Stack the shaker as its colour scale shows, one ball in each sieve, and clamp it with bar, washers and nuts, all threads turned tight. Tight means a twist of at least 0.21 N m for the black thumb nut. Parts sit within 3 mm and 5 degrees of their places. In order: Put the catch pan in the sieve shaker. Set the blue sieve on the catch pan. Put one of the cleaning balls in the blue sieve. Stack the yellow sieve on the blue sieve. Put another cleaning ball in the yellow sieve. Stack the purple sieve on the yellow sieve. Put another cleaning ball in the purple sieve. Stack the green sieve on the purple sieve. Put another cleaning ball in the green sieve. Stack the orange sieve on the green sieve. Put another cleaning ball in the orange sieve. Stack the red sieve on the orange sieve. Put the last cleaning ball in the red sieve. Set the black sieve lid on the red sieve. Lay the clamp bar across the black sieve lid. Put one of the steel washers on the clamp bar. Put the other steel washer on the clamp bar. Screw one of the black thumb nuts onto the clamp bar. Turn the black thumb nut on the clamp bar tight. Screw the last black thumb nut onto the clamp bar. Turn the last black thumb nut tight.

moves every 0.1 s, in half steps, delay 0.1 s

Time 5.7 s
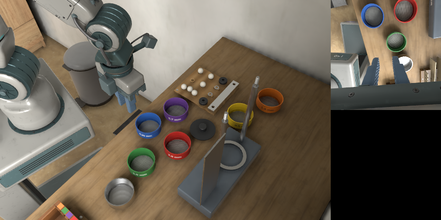C553 R463655365500600500571500430024e396544387

R460574435
R460576435500496500500
R460576435500494500500
R460576435500494500500
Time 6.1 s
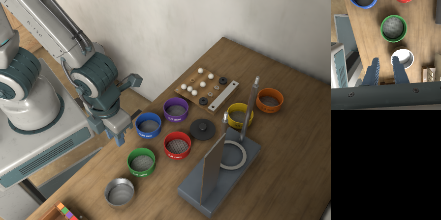C553 R455671351500600501574501433024e407545383

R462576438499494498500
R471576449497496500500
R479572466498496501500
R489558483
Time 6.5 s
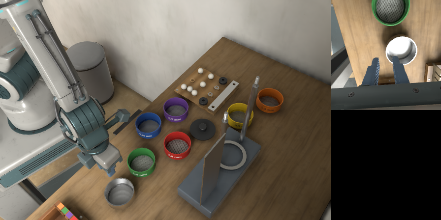C553 R449686341500600500576500435024e423550373

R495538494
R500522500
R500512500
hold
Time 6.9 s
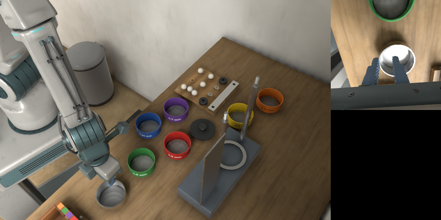C553 R448692340500600500576500435024e428553369

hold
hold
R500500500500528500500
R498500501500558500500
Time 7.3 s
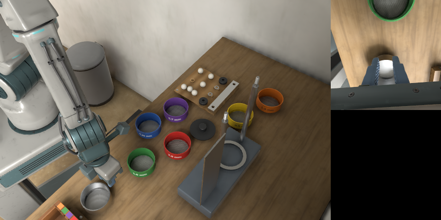C553 R448692340500600500571500430024e428553369

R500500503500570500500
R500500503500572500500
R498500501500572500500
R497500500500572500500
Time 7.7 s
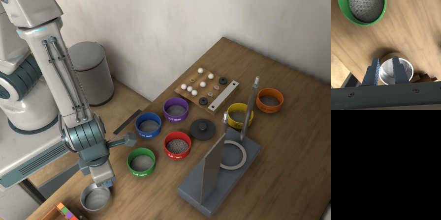C553 R448693340500600500527500404024e430554372

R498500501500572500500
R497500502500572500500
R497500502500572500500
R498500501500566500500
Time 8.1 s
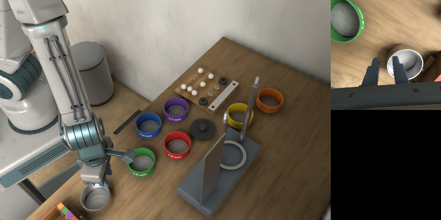C553 R447692340500600500475500403024e433554375

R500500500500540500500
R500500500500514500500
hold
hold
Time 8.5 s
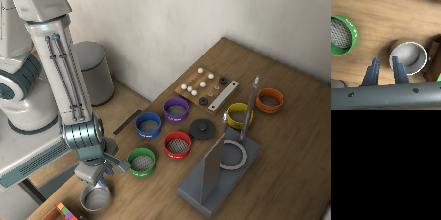C553 R447692340500600500458500409024e434554376

R496500498500510500500
R494500495500522500500
R492500493500528500500
R495500494500528500500
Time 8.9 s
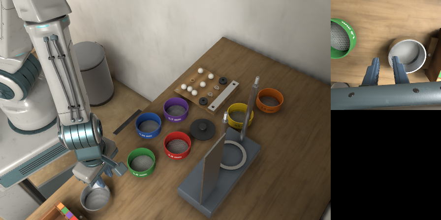C553 R446692339500600500446500416024e434555376

R496500495500522500500
R496500495500516500500
R498500497500510500500
hold
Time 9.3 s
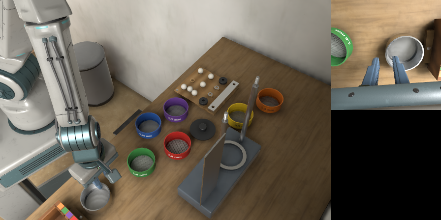C553 R445693338500600500436500423024e435555376

R500500500
hold
R500502500
R500516500
R500532500
R500542500
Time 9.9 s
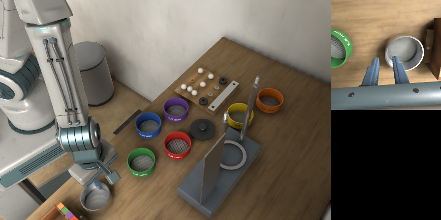C553 R445695338500600500436500423024e437557373

R503544500
R500534500
R500522500
R500510500
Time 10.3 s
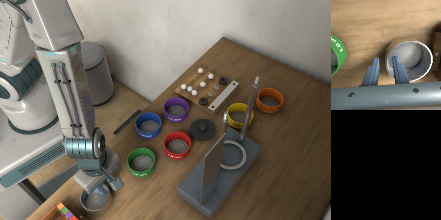C553 R445703338500600500436500423024e440561365

hold
hold
R500500500500500500476
hold
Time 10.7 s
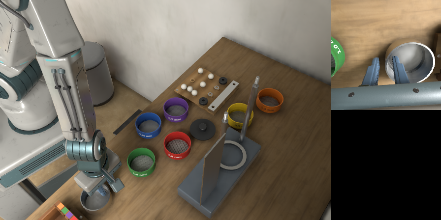C553 R445704338500600500436500423024e440561364

hold
hold
hold
hold
R500480500
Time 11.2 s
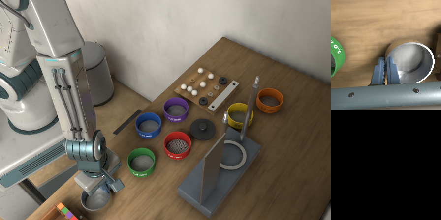C553 R445704338500600500436500423004e440561364

R501458502500498500500
R515438509500486500500
R531432517500474500500
R557448532500458500500
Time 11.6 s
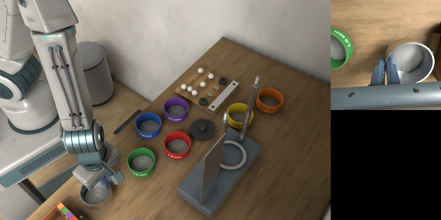C553 R449692340501600500443500418004e435555377

R580470545500444500500
R596484552498436501500
R600488554500436500500e522510541
R598490555500436500500e525512536
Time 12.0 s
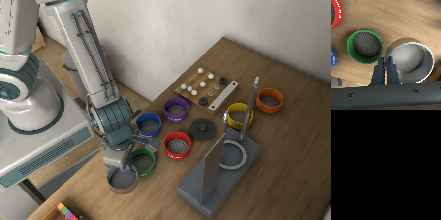C553 R467688350500600500484500401004e436555387

R597490554500436500500
R599488553500436500500
R597488554502438499500
R597490554500438497500
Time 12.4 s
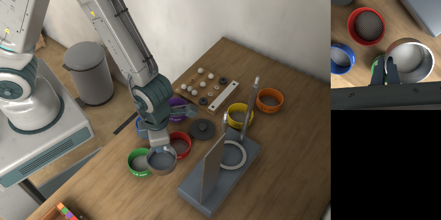C553 R488685362500600500530500405004e442558392

R597490551499436498500
R603490539500436500500
R606492522500440500500
R594498491502458499500
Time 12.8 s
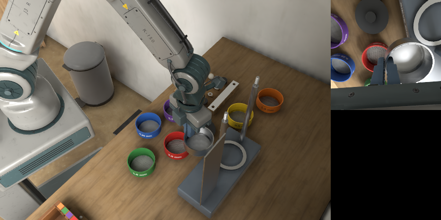C553 R509684370499600500569500428004e450564393

R578502467500476497500
R555502463
R536502472
R519500483500500500500
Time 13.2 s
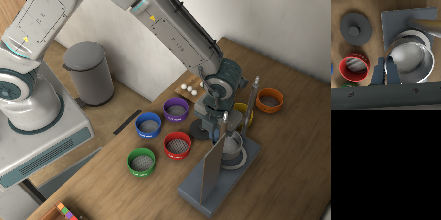C553 R522684364500600500577500436004e458570389

R510500490
R504500495
hold
hold
R501512502
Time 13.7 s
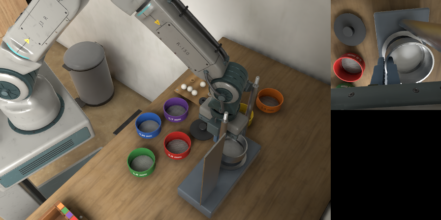C553 R523684363500600500577500436004e459571388

R500524503
R500528503
R501522502
R500518500
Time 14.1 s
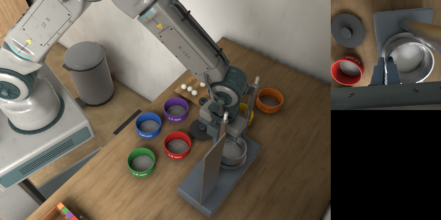C553 R523689363500600500577500436004e461574388

R500514500e508508507
R500508500
hold
hold
